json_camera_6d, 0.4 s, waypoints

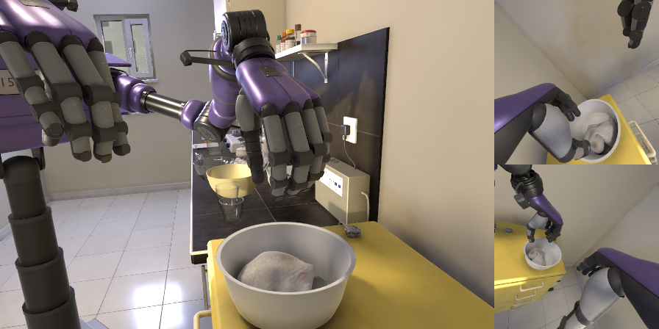R -275 -43 514, 4 97 25, 81 11 -57, 168, tips 26 -19 216, 37 182 218, 7 183 219, -22 184 213, -49 181 180. L 43 29 615, 6 97 23, -39 -19 90, 75, tips 26 -31 217, 37 -133 219, 7 -133 219, -22 -133 213, -49 -137 191. Camera 1367, -4 -97 -25
{"right": {"position": [-0.275, -0.043, 0.514], "rotation": [0.579, -0.223, 0.784, 0.814, 0.109, -0.570], "gripper": 0.168, "thumb": [0.026, -0.019, 0.216], "index": [0.037, 0.182, 0.218], "middle": [0.007, 0.183, 0.219], "ring": [-0.022, 0.184, 0.213], "little": [-0.049, 0.181, 0.180]}, "left": {"position": [0.043, 0.029, 0.615], "rotation": [-0.921, 0.139, -0.364, -0.385, -0.188, 0.904], "gripper": 0.075, "thumb": [0.026, -0.031, 0.217], "index": [0.037, -0.133, 0.219], "middle": [0.007, -0.133, 0.219], "ring": [-0.022, -0.133, 0.213], "little": [-0.049, -0.137, 0.191]}}

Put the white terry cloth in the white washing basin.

{"right": {"position": [-0.275, -0.043, 0.513], "rotation": [0.580, -0.223, 0.784, 0.814, 0.108, -0.571], "gripper": 0.168, "thumb": [0.026, -0.018, 0.216], "index": [0.037, 0.182, 0.218], "middle": [0.007, 0.183, 0.219], "ring": [-0.022, 0.184, 0.213], "little": [-0.049, 0.181, 0.180]}, "left": {"position": [0.043, 0.027, 0.616], "rotation": [-0.923, 0.131, -0.362, -0.383, -0.211, 0.899], "gripper": 0.075, "thumb": [0.026, -0.031, 0.217], "index": [0.037, -0.133, 0.219], "middle": [0.007, -0.133, 0.219], "ring": [-0.022, -0.133, 0.213], "little": [-0.049, -0.137, 0.191]}}
